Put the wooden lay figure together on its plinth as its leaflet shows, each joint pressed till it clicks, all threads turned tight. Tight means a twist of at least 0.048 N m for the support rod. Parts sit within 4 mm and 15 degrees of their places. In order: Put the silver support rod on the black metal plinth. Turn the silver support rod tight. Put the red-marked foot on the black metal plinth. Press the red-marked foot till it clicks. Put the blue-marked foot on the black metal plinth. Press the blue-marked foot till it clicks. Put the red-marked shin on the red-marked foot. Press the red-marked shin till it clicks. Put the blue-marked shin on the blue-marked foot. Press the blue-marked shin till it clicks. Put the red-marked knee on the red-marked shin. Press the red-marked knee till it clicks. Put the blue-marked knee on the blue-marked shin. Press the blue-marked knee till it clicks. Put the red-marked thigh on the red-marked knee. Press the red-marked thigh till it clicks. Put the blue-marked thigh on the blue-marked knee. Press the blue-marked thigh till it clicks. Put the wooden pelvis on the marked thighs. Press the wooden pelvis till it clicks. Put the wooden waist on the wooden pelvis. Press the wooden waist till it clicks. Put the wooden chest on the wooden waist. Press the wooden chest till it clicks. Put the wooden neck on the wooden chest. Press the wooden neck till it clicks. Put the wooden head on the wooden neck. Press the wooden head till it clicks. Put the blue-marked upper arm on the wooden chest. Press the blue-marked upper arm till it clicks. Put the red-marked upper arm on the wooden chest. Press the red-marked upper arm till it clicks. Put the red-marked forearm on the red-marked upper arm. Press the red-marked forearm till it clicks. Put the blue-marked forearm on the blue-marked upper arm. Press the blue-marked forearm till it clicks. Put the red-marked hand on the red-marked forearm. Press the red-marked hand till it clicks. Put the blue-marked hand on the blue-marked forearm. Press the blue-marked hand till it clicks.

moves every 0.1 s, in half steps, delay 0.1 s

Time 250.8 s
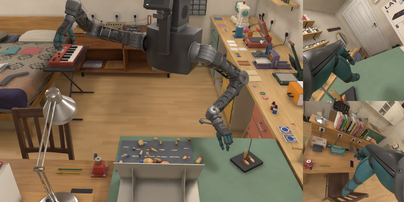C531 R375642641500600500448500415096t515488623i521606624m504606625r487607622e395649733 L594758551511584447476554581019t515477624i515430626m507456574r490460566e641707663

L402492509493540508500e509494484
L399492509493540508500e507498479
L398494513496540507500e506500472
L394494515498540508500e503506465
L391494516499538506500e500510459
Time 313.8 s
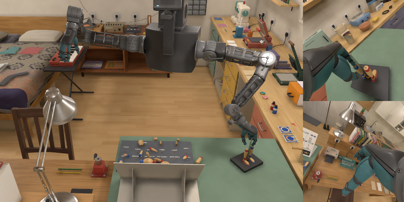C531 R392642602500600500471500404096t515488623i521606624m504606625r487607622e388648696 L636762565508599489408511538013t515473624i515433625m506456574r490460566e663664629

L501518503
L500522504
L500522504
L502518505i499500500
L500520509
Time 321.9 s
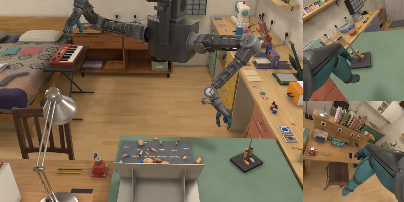C531 R377643685500600500448500415096t515488623i521606624m504606625r487607622e397649778 L604748588504599487421511560024t515480624i515426626m506456574r490460566e638637636

L506472489496510520500
L504466484494514528500
L496466473493516535500
L486478463492514536500e522482539
L468508451491510534500e537536520
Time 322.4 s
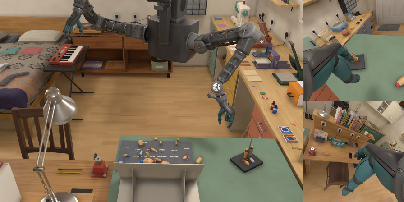C531 R377643686500600500448500415096t515488623i521606624m504606625r487607622e397648778 L603742583480596483427497568024t515480624i515426626m506456574r490460566e638624644

L454540446493508530500
L444568447498502521500
L443580451501496512500
L445582459505492498500
L452578467511488488500
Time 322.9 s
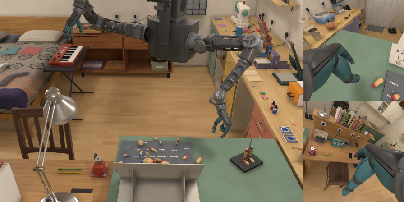C531 R377643686500600500448500415096t515488623i521606624m504606625r487607622e397649778 L589754570461590481430485570024t515480624i515426626m506456574r490460566e646655641

L456572472519488481500e474692502
L452570474526490478500
L451558473528492474500
L456556481530494473500
L461546484531496476500
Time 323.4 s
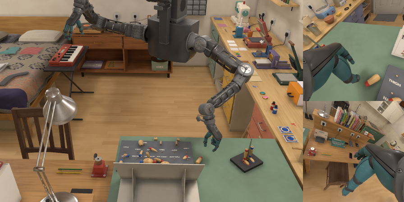C531 R377643686500600501448500415096t515488623i521606624m504606625r487607622e397648778 L578772564479598497422485561024t515480624i515426626m506456574r490460566e631695638

L466540484533496477500
L466538486535496478500
L466536486535498478500
L468532487534500480500
L470528488533502481500
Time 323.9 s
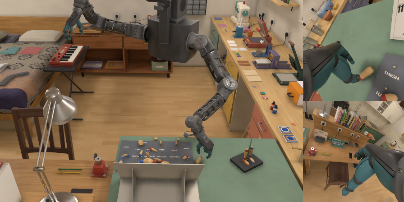C531 R377643686500600500448500415096t515488623i521606624m504606625r487607622e397648778 L570782561499597526418484555024t515480624i515426626m506456574r490460566e605706629

L475522491529502484500
L482514495520502488500
L489508499511502492500
hold
hold
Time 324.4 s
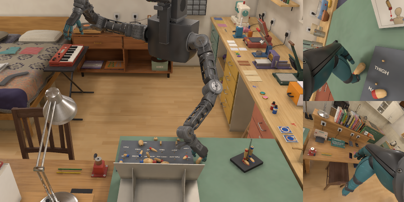C531 R377643686500600500448500415096t515488623i521606624m504606625r487607622e397648778 L566785560509589544417482553024t515480624i515426626m506456574r490460566e588706624

hold
hold
hold
L501500498
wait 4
L497504496502500501500
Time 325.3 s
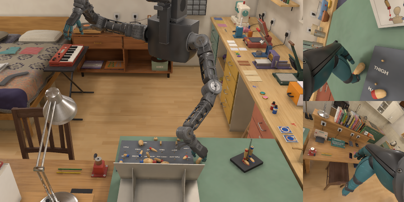C531 R377643686500600500448500415096t515488623i521606624m504606625r487607622e397648778 L566785560509590543417483553024t515480624i515426626m506456574r490460566e588706624

L497508494
L495510493
L497510494
L497510494
L495510493
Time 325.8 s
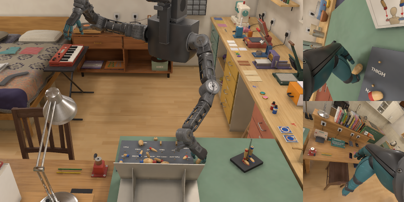C531 R377643686500600500448500415096t515488623i521606624m504606625r487607622e397648778 L565788558509589544417482553024t515480624i515426626m506456574r490460566e583706623

L497510494
L496510495
L496510498
L498508499
L498506499
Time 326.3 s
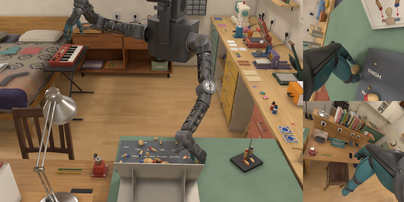C531 R377643686500600500448500415096t515488623i521606624m504606625r487607622e397648778 L564790557509589544417482553024t515480624i515426626m506456574r490460566e579705623

L500502500
hold
hold
Lt500496500i500505500
Lt500495500i500506500
Lt500495500i500507500
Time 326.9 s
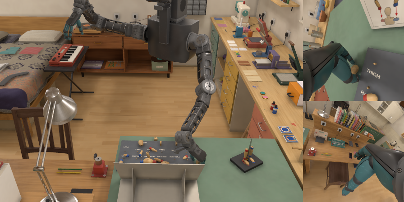C531 R377643686500600500448500415096t515488623i521606624m504606625r487607622e397648778 L564790557509589544417482553021t515479624i515428626m506456574r490460566e579705623

Lt500496500i500507500
Lt500496500i500507500
Lt500496500i501507500
Lt500496500i501507500
Lt500499500i501504499
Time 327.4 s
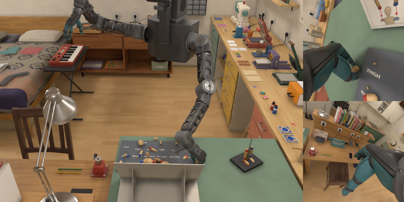C531 R377643686500600500448500415096t515488623i521606624m504606625r487607622e397648778 L564790557509589544417482553011t515473625i515437626m506456574r490460566e579705623

Lt501495499i501507498m500500499r500500499
Lt501492498i501508497m500500497r500500497
Lt501490498i501509498
L500496500m500500497r500500497
L500490500m500500497r500500497
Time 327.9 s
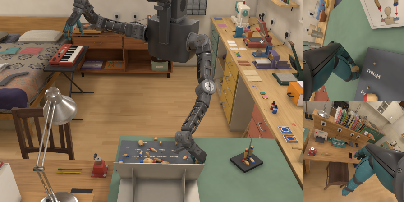C531 R377643686500600500448500415096t515488623i521606624m504606625r487607622e397648778 L564790557509589544417482553010t515473625i516439626m507456572r490460563e579705623

L501478498i501509497m500500497
L500466500m500500497r500500497
L500462500
L502466501m500500497r500499498
L502480501503500499500
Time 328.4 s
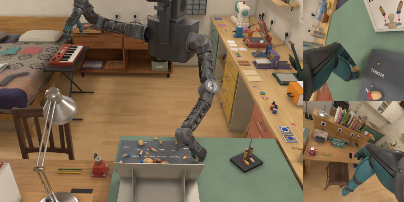C531 R377643686500600500448500415096t515488623i521606624m504606625r487607622e397648778 L564784557509589544417482553010t515473625i515439626m507456568r490460559e585705623

hold
Lm500500498r500499499
L500500500
hold
L500496500499500502500
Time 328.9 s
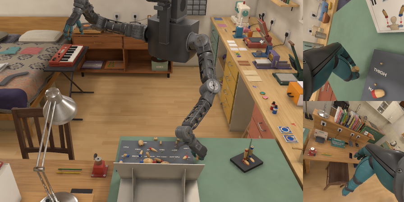C531 R377643686500600500448500415096t515488623i521606624m504606625r487607622e397648778 L564782557509589545417482553010t515473625i515439626m507456565r490458558e585704622

L500490500496496507500
L503482499492492511500
L507470499486486517500
L511458501482484524500e582494512
L520452502480482528500
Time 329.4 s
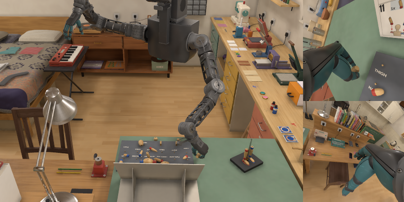C531 R377642686500600500448500415096t515488623i521606624m504606625r487607622e397648778 L565776557495593537416476548010t515473625i515439626m507456565r490458557e597704625

L528448499480480528500
L534448500480480528500
L544446499479482527500
L556446498479482527500
L567444498476484528500
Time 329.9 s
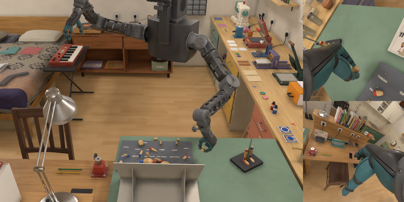C531 R377643686500600500448500415096t515488623i521606624m504606625r487607622e397648778 L573763556468593516416464540010t515473625i515439626m507456565r490458557e620700632

L581442498474488527500
L582448499474492522500e602416546
L570458497479496514500e579406531
L556470496484500509500e558392518
L549474497486502509500e541368504
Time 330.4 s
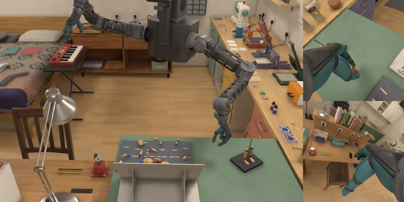C531 R377642686500600500448500415096t515488623i521606624m504606625r487607622e397649778 L590751555453588496419459542010t515473625i515439626m507456565r490458557e643679642

L548476499485504508500e522332489
L551476498483506507500e493318483
L560476498480508507500
L567476498477510506500
L573478499472512505500
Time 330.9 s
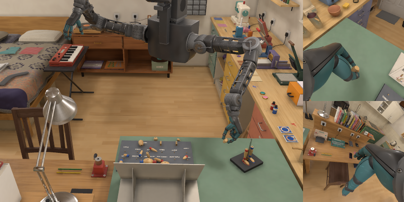C531 R377643686500600500448500415096t515488623i521606624m504606625r487607622e397649778 L604745554447583485424461553010t515473625i515439626m507456565r490458557e643641640

L577482501468514505500
L567488502472514505500
L550496504477514506500
L542498502479512505500
L537500504479508505500
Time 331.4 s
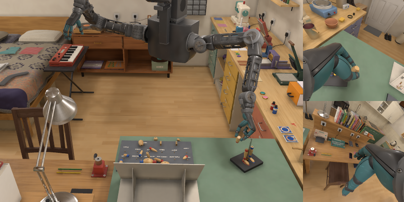C531 R377643686500600500448500415096t515488623i521606624m504606625r487607622e397649778 L619742554440576473433472569010t515473625i515439626m507456565r490458557e647638648

L530500503482506504500
L521504502486508504500
L522502501487506502500
L522504501486506504500
L521504502486506504500
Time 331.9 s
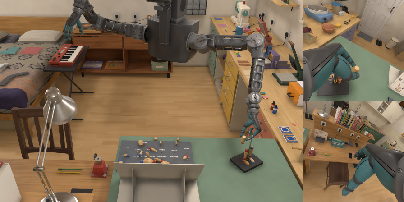C531 R377643686500600500448500415096t515488623i521606624m504606625r487607622e397649778 L626742554436570467438480576010t515473625i515439626m507456565r490458557e654648658

L520506504486506504500
L517506502486506504500
L516508504488506505500
L514508503489508503500
L518510505486508504500
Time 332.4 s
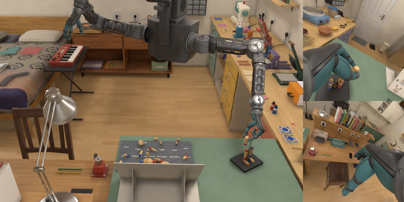C531 R377643686500600500448500415096t515488623i521606624m504606625r487607622e397649778 L630744555432564464444486581010t515473625i515439626m507456565r490458557e658660666

L517516507483510507500
L516522509481510510500
L515522506481512510500
L512518504485510508500
L507512504488506505500
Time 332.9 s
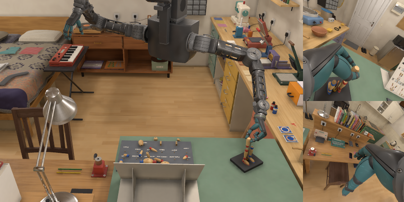C531 R377643686500600500448500415096t515488623i521606624m504606625r487607622e397649778 L633748556424553462452495588010t515473625i515439626m507456565r490458557e658678674

L501506503
hold
hold
L501500498
hold
L500500500500502500500i501508498r500499500
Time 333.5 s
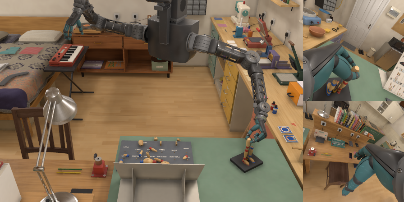C531 R377643686500600500448500415096t515488623i521606624m504606625r487607622e397649778 L633749557423551461453497588010t515473625i515439626m507456565r490458557e657681675

L500498500502504501500
L501496498508508502500
L501492494515514501500
L501490494522522501500e496428427
L498488492526528503500e485424415
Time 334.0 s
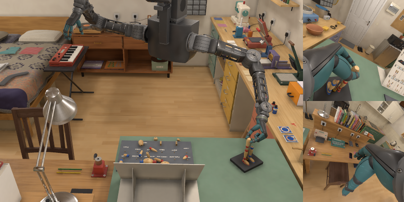C531 R377643686500600500448500415096t515488623i521606624m504606625r487607622e397649778 L633748556420553471460490591010t515472625i515439626m507456565r490457557e657672666

L496488491528530504500e475438412
L494488490527530501500e470460420
L493490492527530501500e467480427
L493486492525532500500
L493484492522534501500
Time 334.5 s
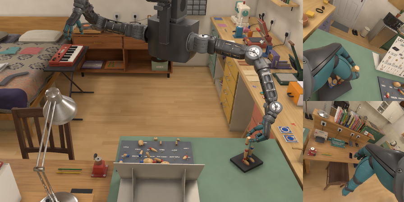C531 R377642686500600500448500415096t515488623i521606624m504606625r487607622e397648778 L632745556416554505484468593010t515472625i515439626m507456565r490457557e649663647

L496480491515534501500
L496480491509534505500
L501490494495528509500e447542446
L505504496483520514500
L511520506472506514500
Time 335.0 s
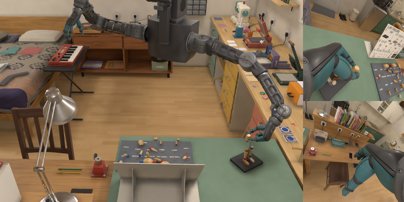C531 R377642685500600500448500415096t515488623i521606624m504606625r487607622e397648778 L632741555419550530511462592010t515472625i515439626m507456565r490457557e637671632

L507526504466498513500
L510524507464488508500
L505526507466486504500
L505516507472486501500
L503512504482490499500
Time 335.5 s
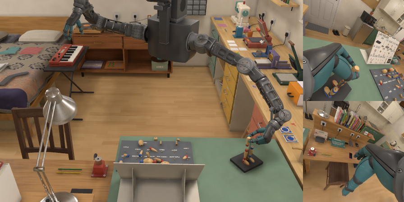C531 R377643686500600500448500415096t515488623i521606624m504606625r487607622e397648778 L634747556414550512508491599010t515472625i515439626m507456565r490457557e640673637

L501506503489494499500
hold
L500500500500498500500
hold
hold
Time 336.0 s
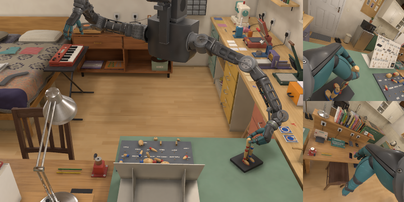C531 R377643686500600500448500415096t515488623i521606624m504606625r487607622e397648778 L634749556414551505504497600010t515472625i515439626m507456565r490457557e642671638

L501502503
L502504505498500504500
L502506508495500504500
L502508505
L503508504499500502500
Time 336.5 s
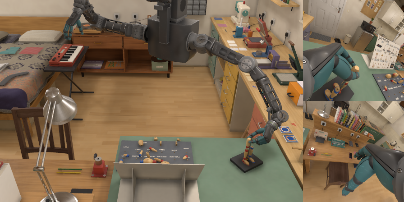C531 R377643686500600500448500415096t515488623i521606624m504606625r487607622e397648778 L634749557413549504504499600010t515472625i515439626m507456565r490457557e641673638

L500510500
L499512502
L500512500
L501510498
L498508499
